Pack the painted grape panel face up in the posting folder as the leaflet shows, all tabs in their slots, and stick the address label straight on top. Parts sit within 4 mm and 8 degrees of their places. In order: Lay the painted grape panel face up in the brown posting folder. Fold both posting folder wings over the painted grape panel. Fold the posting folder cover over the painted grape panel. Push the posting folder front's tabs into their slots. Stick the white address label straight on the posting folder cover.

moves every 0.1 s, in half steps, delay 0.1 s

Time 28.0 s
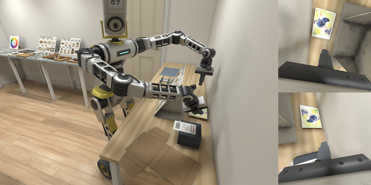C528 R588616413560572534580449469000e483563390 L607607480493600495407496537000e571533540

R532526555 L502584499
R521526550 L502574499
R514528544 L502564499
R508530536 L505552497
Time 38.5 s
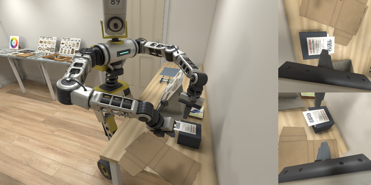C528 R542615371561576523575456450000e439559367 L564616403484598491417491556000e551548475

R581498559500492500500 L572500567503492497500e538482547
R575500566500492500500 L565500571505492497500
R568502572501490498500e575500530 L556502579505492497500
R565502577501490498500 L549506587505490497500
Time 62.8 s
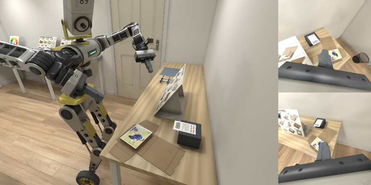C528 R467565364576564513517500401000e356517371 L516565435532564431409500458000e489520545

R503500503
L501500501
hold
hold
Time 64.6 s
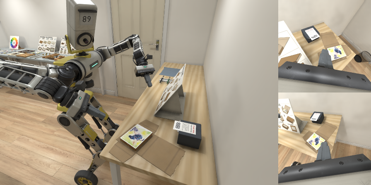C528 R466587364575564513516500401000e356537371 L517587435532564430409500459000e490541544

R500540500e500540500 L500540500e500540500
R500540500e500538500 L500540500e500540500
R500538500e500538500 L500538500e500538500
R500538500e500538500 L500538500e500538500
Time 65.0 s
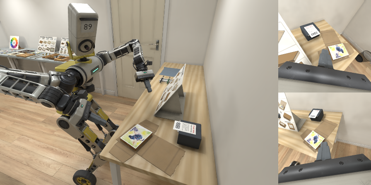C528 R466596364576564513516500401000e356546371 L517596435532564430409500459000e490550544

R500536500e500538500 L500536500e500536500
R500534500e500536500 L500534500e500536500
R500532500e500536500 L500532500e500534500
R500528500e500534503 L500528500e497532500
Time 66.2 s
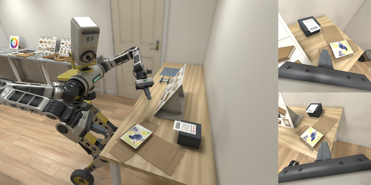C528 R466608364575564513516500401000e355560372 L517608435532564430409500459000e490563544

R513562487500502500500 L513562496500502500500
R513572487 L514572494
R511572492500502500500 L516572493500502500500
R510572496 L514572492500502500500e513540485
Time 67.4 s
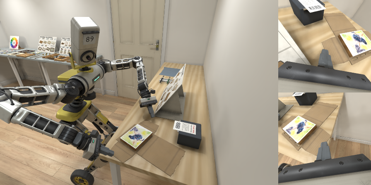C528 R471640363576564510513500401000e369564359 L523640432530564429408500461000e495582538

R503530506 L499528499
R501528501 L500528500
R499520499 L501520501
R499514499 L501514501
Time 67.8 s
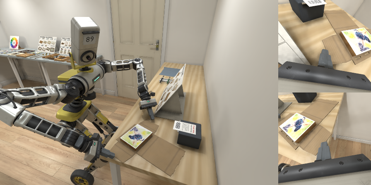C528 R471645363576564511514500401000e372565357 L522645432530564429408500461000e496585538

R501512499 L500512500
R504506504 L496506496
R507506507 L494504491
R510506513 L490504487
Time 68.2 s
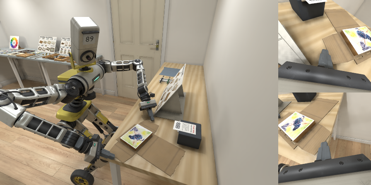C528 R471646363576564510513500401000e373565356 L522646432530564429408500461000e496587538

R511506514 L493504487
R510502510 L497500492
R508498509 L497496494500502500500
R508490509 L496488493
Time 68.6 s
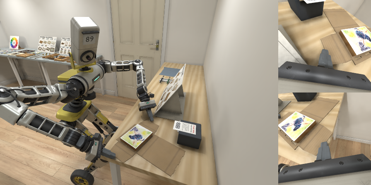C528 R472646365576565510513499401000e377562356 L521646431530565430408501461000e496588537

R506482509 L494480491
R506476511 L492474489
R510472513 L490472487e499474493
R511470517 L486468483
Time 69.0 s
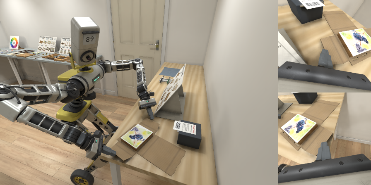C528 R473642365576565510513500401000e376560357 L521642430531565430408501461000e496585537

R514470520 L483470480
R515476521 L482476479
R515480521 L483480480
R514484520 L483486480
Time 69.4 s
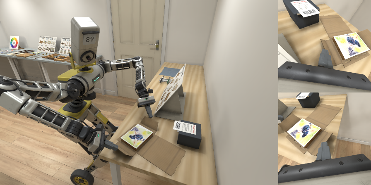C528 R475636369576565510513500401000e379554360 L519636426530564430408501461000e495581535

R513488518 L486490483
R503482506 L496482496
R494476494 L504474507
R494482491 L506480509
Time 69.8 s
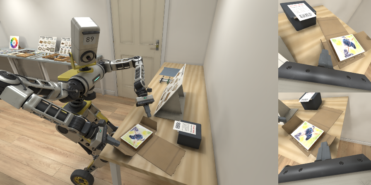C528 R477632371576564510513500401000e381550361 L517632424530564430408500462000e495579533

R499494496
hold
hold
R516500487506506500500 L476496487497494506540
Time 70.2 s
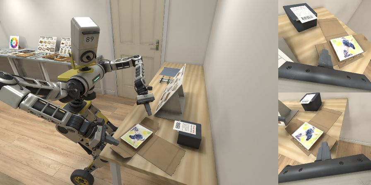C528 R476631370576564511514500401000e378551362 L517630425530564429408500462000e495578534

R533500473513510501500 L449492474494490511540e502502479
R538500468514512503500 L438492469494488511540
R533498468514512503500 L444492474494488511540
R514504475514512503500 L472496489496488513540
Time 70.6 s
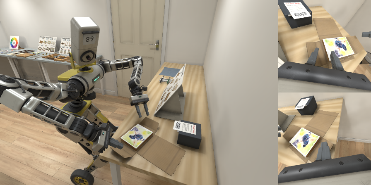C528 R483630365576565510506509401000e382553359 L507629420530564429411492455054e495578530

R497508480516512501500 L501502504496490513540
R489510483516514502500 L514504511494490511530
R487514484516514501500 L518506513493488513500
R486528483518516502500 L520518511493486516500
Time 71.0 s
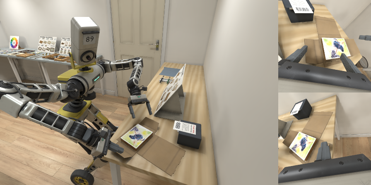C528 R482632360576564511496521402000e381557357 L506629421530564429416482448110e496581530

R486540483520518503500 L521530510493484518500
R493552490514512503500 L513544504496490513500e501530504
R500554500 L503550500e501530496
R508536511 L492536489e501526487
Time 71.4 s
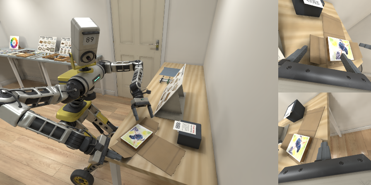C528 R480642358576564511486532406000e379564355 L510637422529564429424471442110e496587532

R514510520 L483512480e502512476
R518494527 L479498473e500504472
R522486528 L478494472e500500469
R521496530 L478498472
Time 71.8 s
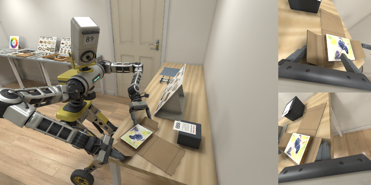C528 R484644362576564511486532406000e386563353 L506639418530564430424472442110e496591528

R517508526 L482502476
R514512520 L486506480
R511508514 L487506484
R508494511497492500500 L492494489497496500500
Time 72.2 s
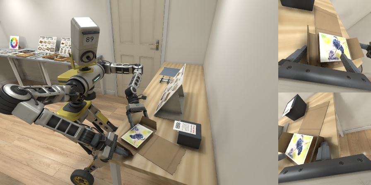C528 R487645367576564511486532406000e394559353 L503640413530565430424472442110e496592522

R507482510493484499500 L494482489494492497500
R508482509490482499500 L496480490494492497500
R508486509490482499500 L496486490494494500500
R507488510489482497500 L496488490494494500500
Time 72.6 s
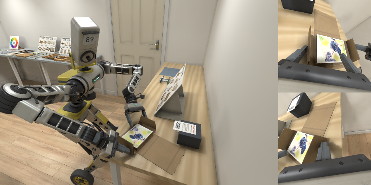C528 R489642369575565515497526404000e394559353 L502637411535562430427471438110e496593520

R507488510490484496500 L493488490496494499500
R507490510492482497500 L493490490494494497500
R510492510492482497500 L494492489494494497500
R511494511490482496500 L494494489494494497500
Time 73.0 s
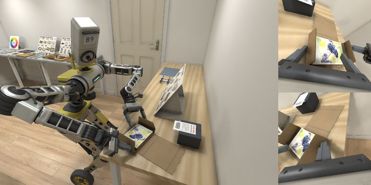C528 R490640371574565520510519402000e393560352 L501635409539559429430470436110e495594518

R510494513489482497500 L496494487496492499500
R508496511489482497500 L494496489496492499500
R508498511490480496500 L494496489494492497500
R510498513490480496500 L493498487494492497500e496504482
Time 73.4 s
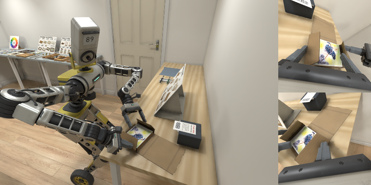C528 R492638374572565525524510404000e393562351 L500633407545556430433469432110e495596515

R510498513490482496500 L494500486497494497500
R511500517490482496500 L492504486499496493500
R513500518489480494500 L486506483501498490500
R511500517489482494500 L486506486504500490500
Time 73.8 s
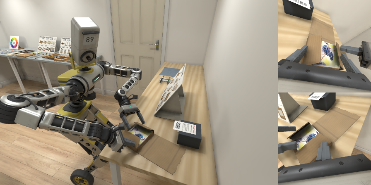C528 R495638377570565531539502408000e394567350 L498633404550552431434471430110e493597510

R508500514487484493500 L489506489504504493500
R508500514486486494500 L490504490504506493500
R508500514486488494500 L492504491504506493500
R507502510487488493500 L492506491504506493500
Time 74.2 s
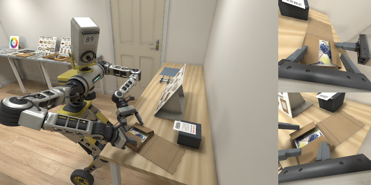C528 R497638380569565532549490414000e396569349 L495634401552551432431478431110e492597506

R506502509487486493500 L492508494506504494500
R506504509486486494500 L492508494506504494500
R504506507486488494500 L494508494506506494500
R501508504 L497510497504504496500
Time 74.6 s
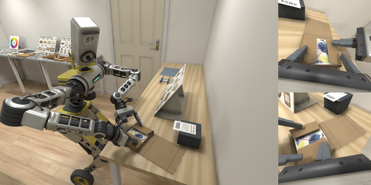C528 R498638382569565532557479421000e398569349 L493636400552551432427485433110e491596503

R500512500499498499500 L499514501503502497500
R497510497 L501512504
R496510493 L503508506500502500500
L501510507506506494500
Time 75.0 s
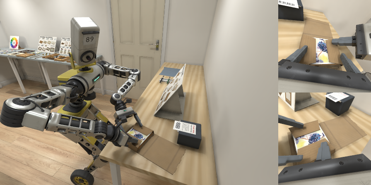C528 R498639382570564533558476422000e398569348 L493637400552551431425488435110e491596503

R497508494 L499514507513510487500
R496506496 L497518506511510489500
R497502494500502503500 L497518503507506493500
R501496493507508507500
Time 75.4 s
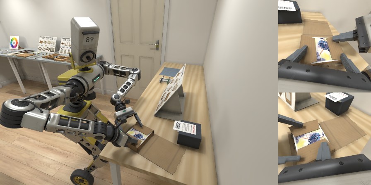C528 R498639382570564533558476422000e397570348 L492639401552550431420500440110e491595503

R506490489514514509500
R509486486518518507500
R507484487520518509500
R507486487518518510500
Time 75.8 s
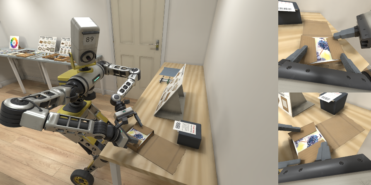C528 R499637380570564532550488414000e397570349 L492639401552550431420500440110e491595503

R509486489517516509500
R506492492511510506500
hold
hold
